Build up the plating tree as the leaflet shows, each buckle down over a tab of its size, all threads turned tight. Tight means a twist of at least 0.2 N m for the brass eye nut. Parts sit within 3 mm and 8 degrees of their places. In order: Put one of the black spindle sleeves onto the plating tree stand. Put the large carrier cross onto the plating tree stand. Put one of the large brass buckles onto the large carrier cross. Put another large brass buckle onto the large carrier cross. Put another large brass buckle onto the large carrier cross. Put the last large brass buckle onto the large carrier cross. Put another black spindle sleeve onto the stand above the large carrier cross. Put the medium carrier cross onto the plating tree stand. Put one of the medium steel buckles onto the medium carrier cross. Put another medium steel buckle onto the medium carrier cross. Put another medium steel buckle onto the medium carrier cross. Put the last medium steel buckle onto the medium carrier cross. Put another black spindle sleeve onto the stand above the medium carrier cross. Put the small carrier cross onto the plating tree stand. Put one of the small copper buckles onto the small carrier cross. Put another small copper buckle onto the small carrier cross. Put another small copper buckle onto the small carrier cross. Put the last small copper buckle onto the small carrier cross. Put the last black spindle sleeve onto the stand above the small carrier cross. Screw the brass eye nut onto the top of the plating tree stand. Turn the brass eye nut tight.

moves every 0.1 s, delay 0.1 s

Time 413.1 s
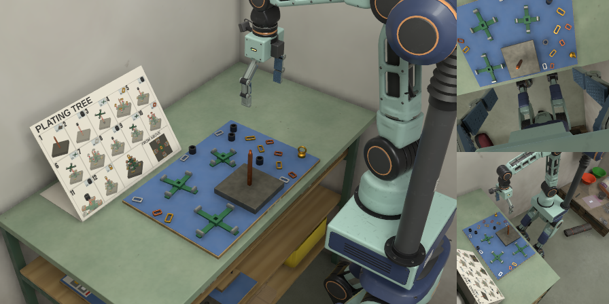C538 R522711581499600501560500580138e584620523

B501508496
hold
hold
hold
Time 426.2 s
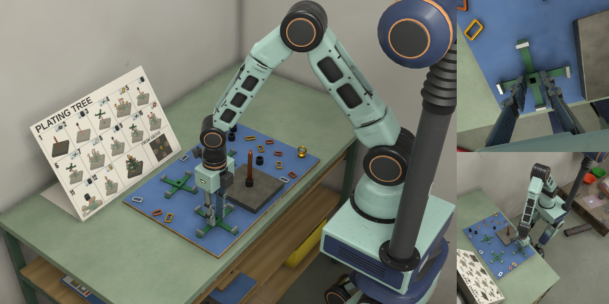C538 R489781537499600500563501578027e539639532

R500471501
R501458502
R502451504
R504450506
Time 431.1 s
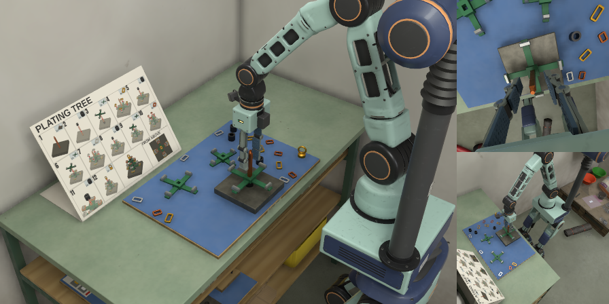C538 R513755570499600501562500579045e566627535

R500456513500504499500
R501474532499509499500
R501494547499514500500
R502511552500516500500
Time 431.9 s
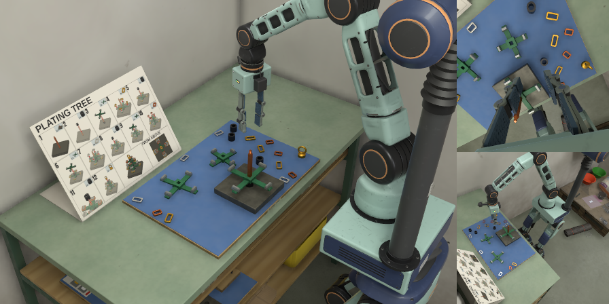C538 R515748601499600499584501554045e566630544

R502530547501516500500
R502531546501516500500
R502533545502516500500
R502535542502515500500
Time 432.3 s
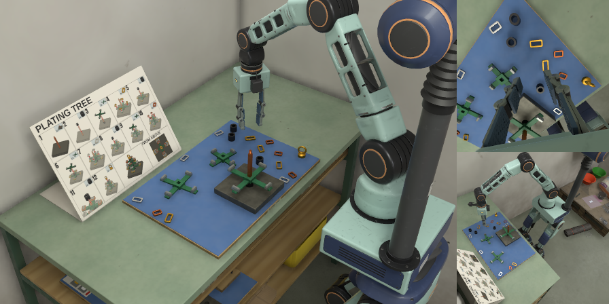C538 R516761621500600499595500532045e558642559

R501534534501512501500
R501528522501506501500
R501519511501502500500
hold
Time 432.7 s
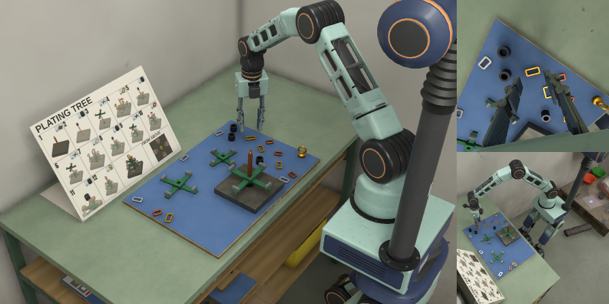C538 R517773633500600500598500518045e554655570

R499502501
hold
hold
R500507500
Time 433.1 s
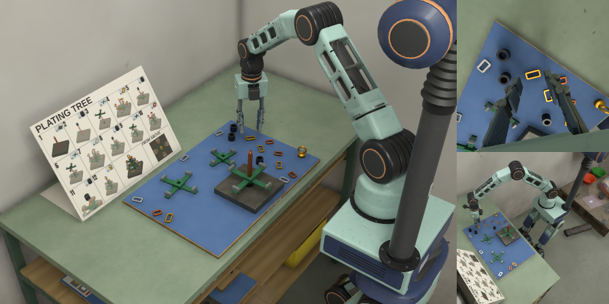C538 R517775634500600500598500518045e553656571

R500513499
R500516499
R500514500
R500511500
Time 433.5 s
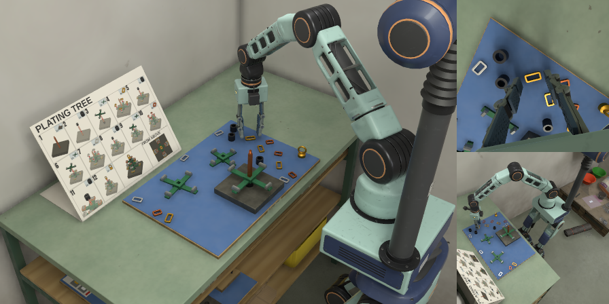C538 R517780634500600500598500518045e553658572

R500508500
hold
R500501500
hold
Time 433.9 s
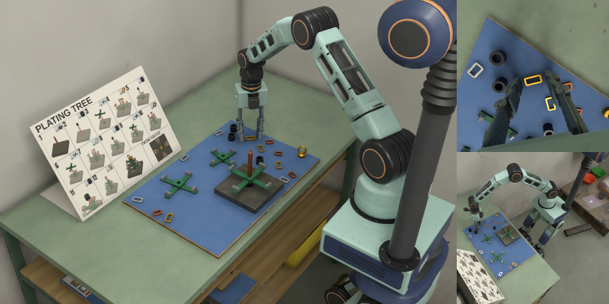C538 R517783634500600501598500518045e552660573

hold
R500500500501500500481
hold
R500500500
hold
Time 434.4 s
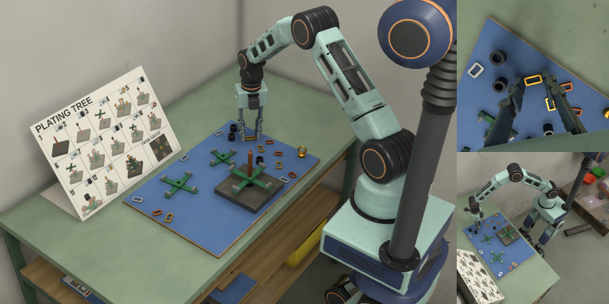C538 R517783634500600501598500518035e552660573

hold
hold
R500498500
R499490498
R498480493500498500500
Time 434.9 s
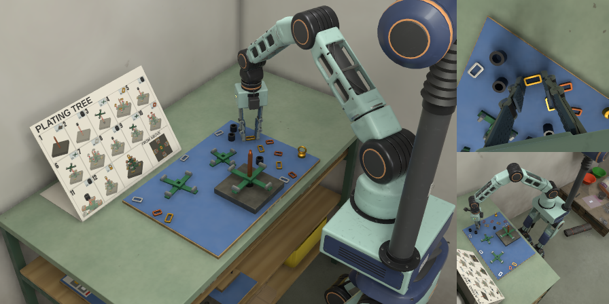C538 R517783634500600501598500518033e552660573

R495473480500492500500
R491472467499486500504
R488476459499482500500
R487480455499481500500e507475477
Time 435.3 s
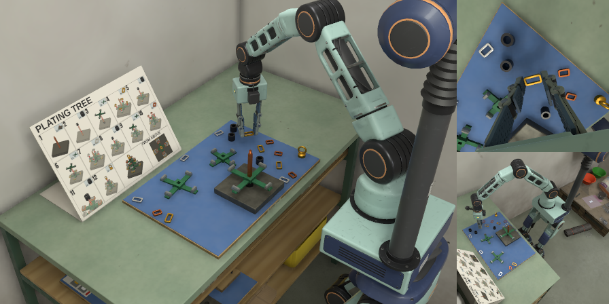C538 R514773626499600502596500529034e554651566

R486484453500481499500e506478478
R486486453499481499500e504481477
R486489452499481500500
R486491452499481500500
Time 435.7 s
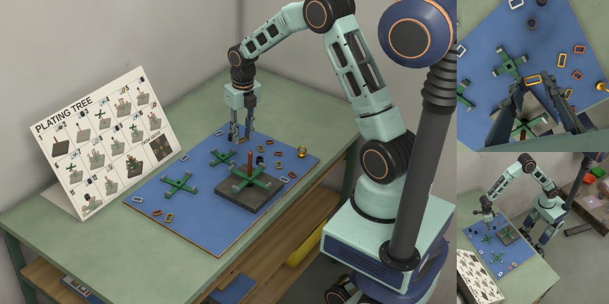C538 R508765606499600502583500555033e556641555

R486494452499481500500
R487499456499483500500
R491507467500489500500
R494512480
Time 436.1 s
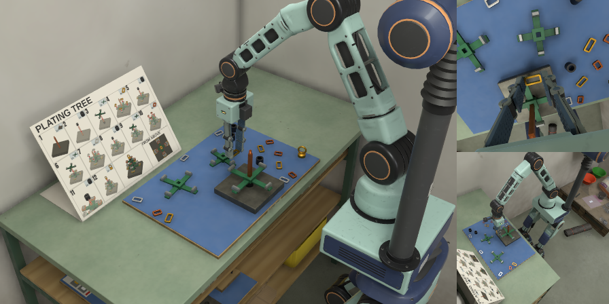C538 R502763586499600501565500576033e557635546

R497509492499499500500
hold
R500500500
hold
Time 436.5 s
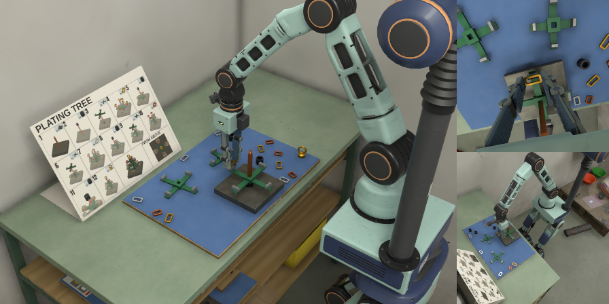C538 R500766580499600501562500579033e555636545

R500501500
R500503500
R500507500
R500509501
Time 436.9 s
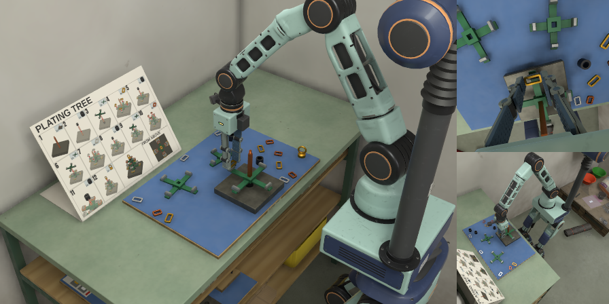C538 R500767580499600501562500579033e554636546

R500509501
R500507500
R500506500
hold
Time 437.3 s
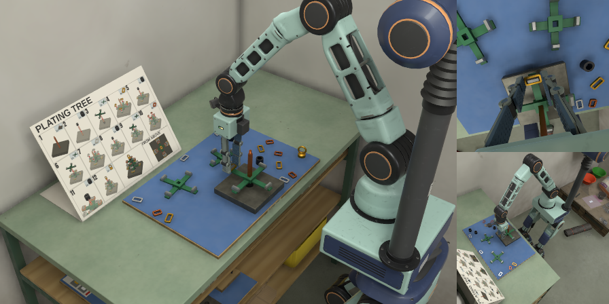C538 R500771580499600501562500579033e553637547

R500501500
hold
hold
R500500500500500500513
hold
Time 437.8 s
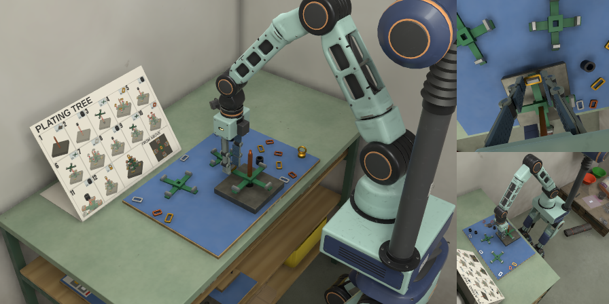C538 R500771580499600501562500579033e552638547

hold
hold
R499494499
R498482498500499500500
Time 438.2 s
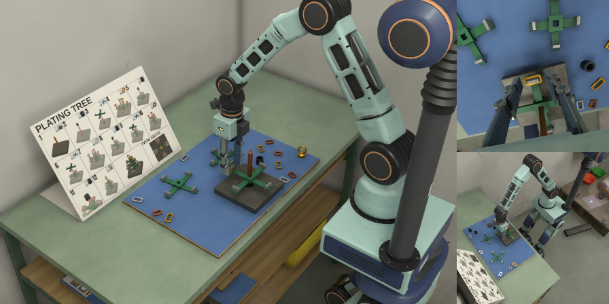C538 R500771580499600501562500579046e552638547

R491475492500497500500
R479475481500493500500
R468483471500490499500
R462495466500489499500
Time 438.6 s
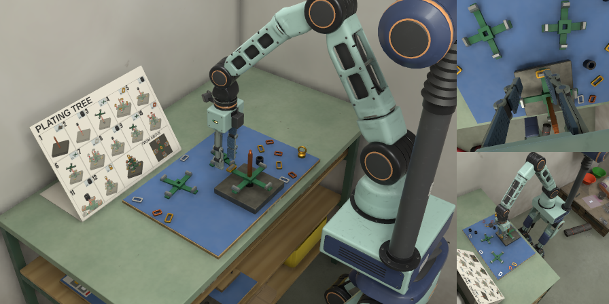C538 R494761575499600501556500583046e554635543

R461506465500489500500
R461512465500488500500
R462515465500488500500
R462516465500489501500
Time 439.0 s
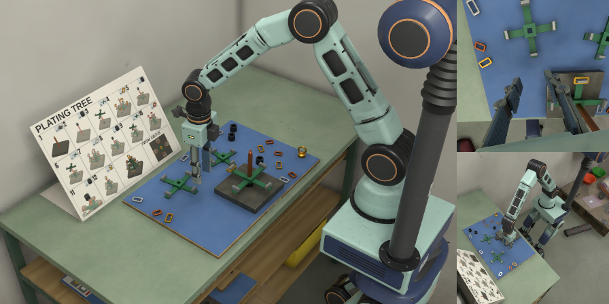C538 R477764559500600501541499591046e545638539

R462517466500489501500
R463518466500489501500
R468518471500492501500
R477516479500496501500
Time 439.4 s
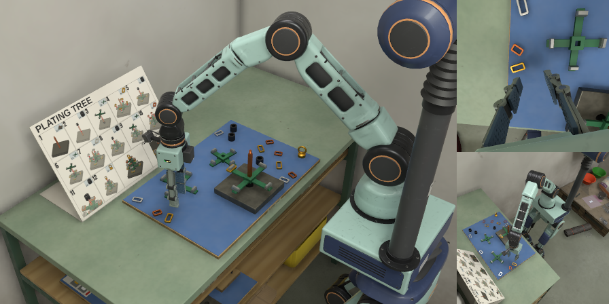C538 R461771545500600501525499597046e532647536

R487511489500498501500
R495505496
R499501499
hold
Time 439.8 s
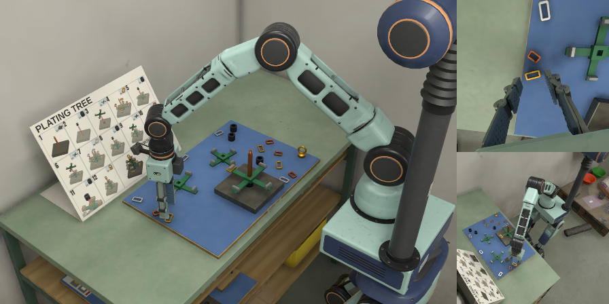C538 R456775540499600501523499597046e526653534

hold
R500506500
R501513500
R501516500
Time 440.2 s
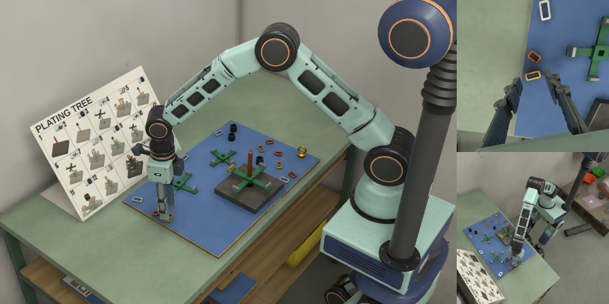C538 R456777540499600501523500597046e526653534

R500514500
R500511500
R500507500
R500503500
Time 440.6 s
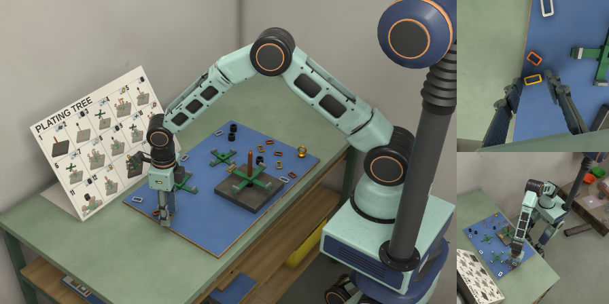C538 R456783540499600501523500597046e524656535

hold
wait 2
R500500500500500500480
hold
hold
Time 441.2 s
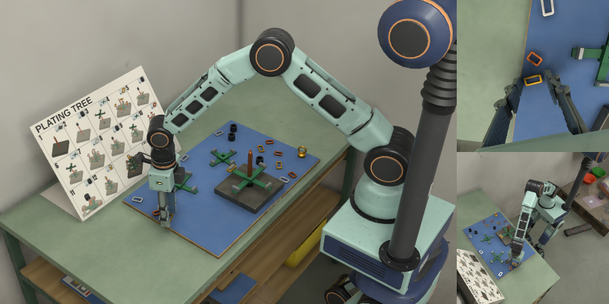C538 R456783540499600501523500597042e523656535

hold
hold
hold
R501494501500499500500
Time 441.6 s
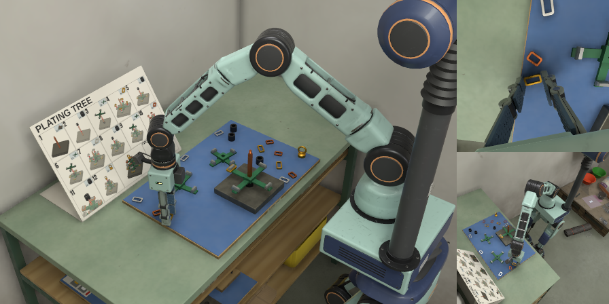C538 R456783540499600501523500597033e523656535

R504482502500497500504
R514473505500489500500
R530472510499477499500e530475515
R541477515499468499500
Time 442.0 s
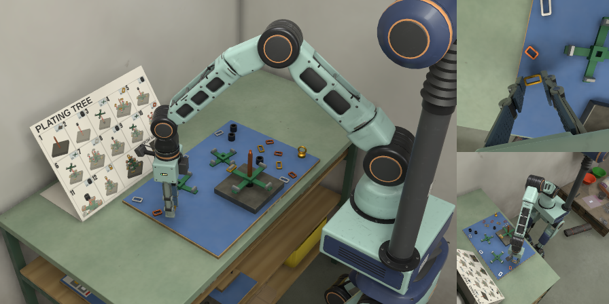C538 R460775541498600501510499599033e528651535

R545482517500465499500
R547486516500465499500
R548489517500465499500
R549491518500465499500
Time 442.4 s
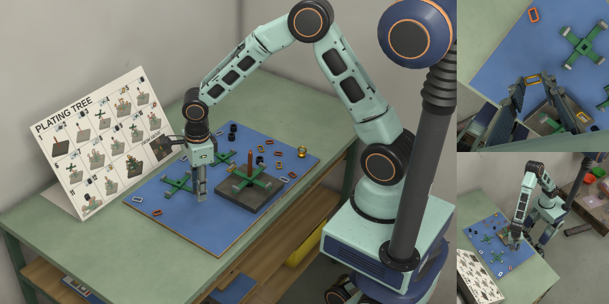C538 R480767549498600501459499591033e544640542

R548493518500465499500
R543497515499472499500
R533501511499484499500
R520503507500493499500
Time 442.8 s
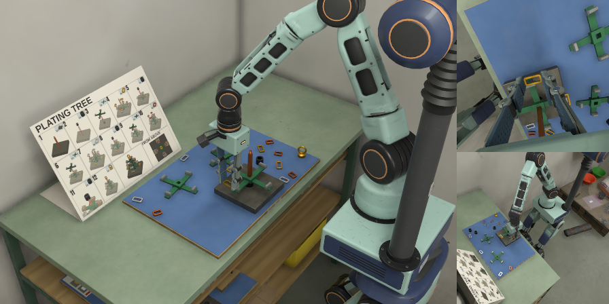C538 R500765556498600500424499565033e560633545

hold
R501501501
hold
R500500500
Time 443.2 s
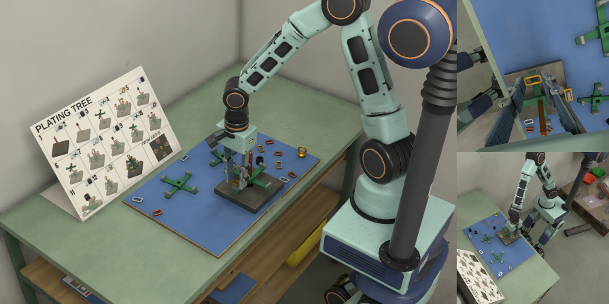C538 R503766557499600500421499562033e563632546

R500501500
R500505500
R500509500
R500510500
R500509500
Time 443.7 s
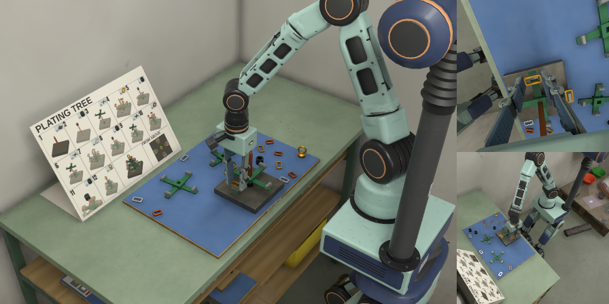C538 R503767557499600500421499562033e562633547

R500507500
R500504500
R500502500
hold
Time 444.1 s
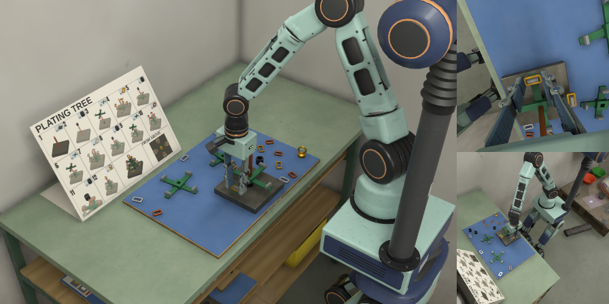C538 R503771557499600500421499562033e560634548

hold
R500500500500500500513
hold
hold
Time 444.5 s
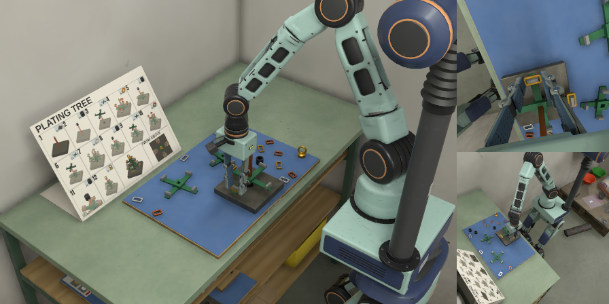C538 R503771557499600500421499562035e560634548

hold
R500498500
R499488502500501500500
R496477506500502500500
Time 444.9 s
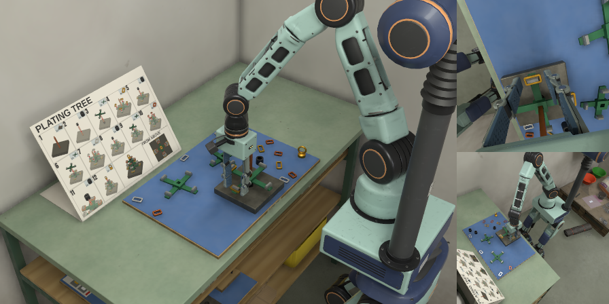C538 R503771557499600500421499562046e560634548

R487475520500506500500
R479480535500512500500
R482491547500515499500
R491500552500516500500
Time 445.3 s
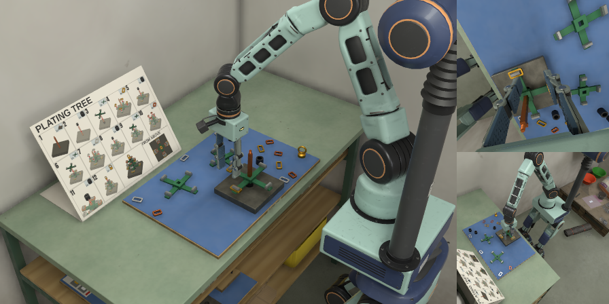C538 R497761568499600501430499571046e562633548

R505505552500515500500
R518506550500516500500
R527506547501516501500
R531507545501516501500
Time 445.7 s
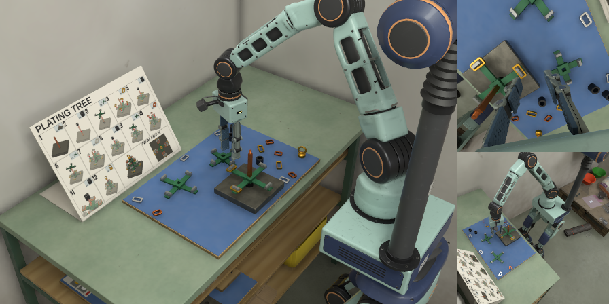C538 R501763590500600500449500586046e562639557

R533508544501516500500e515506516
R534510542500516500500
R535514541500515500500
R532517538501513500500
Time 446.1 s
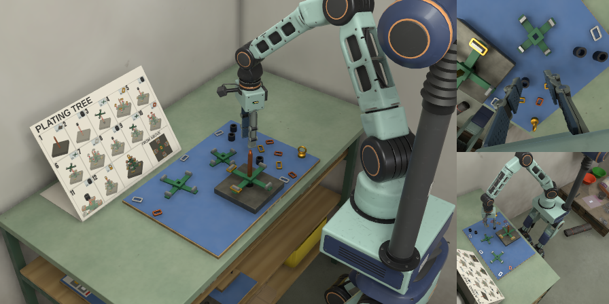C538 R516767609499600500471500596046e568642564

R522520527501508500500
R513520516501504500500
R506512507
R501503502
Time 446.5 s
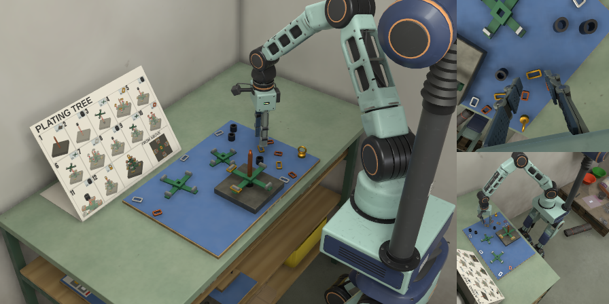C538 R525775620499600500482500598046e571647571

hold
hold
R500507500
R500513500500500499500
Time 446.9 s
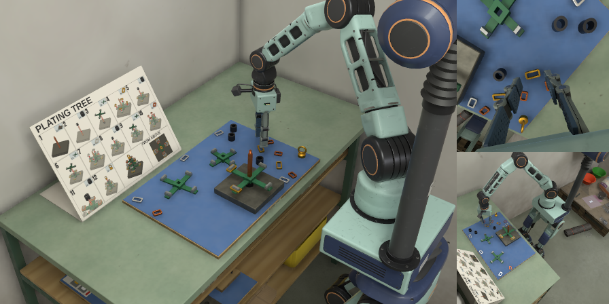C538 R525775620499600501482499598046e571648571

R500516500
R499514500
R500511500
R500508500
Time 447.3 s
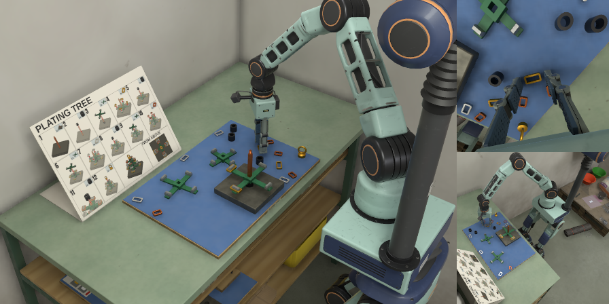C538 R525782620500600501482499598046e569651573

hold
hold
hold
R500500500500500500480
hold
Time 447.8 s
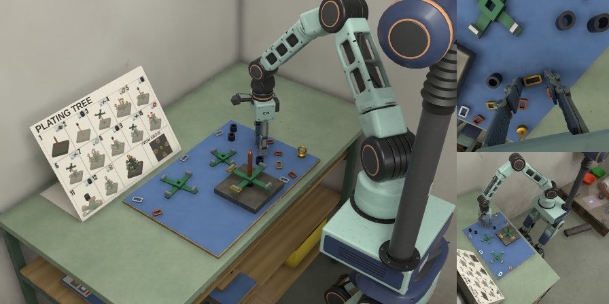C538 R525783620500600501482499598046e568652574

hold
hold
hold
hold
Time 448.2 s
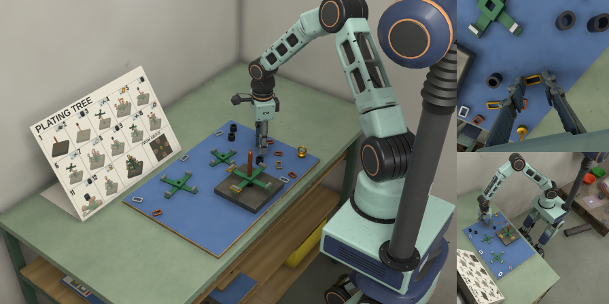C538 R525783620500600501482499598033e568652574

R500498499
R500488497500498500504
R500476493500494500500
R500468480500486500500
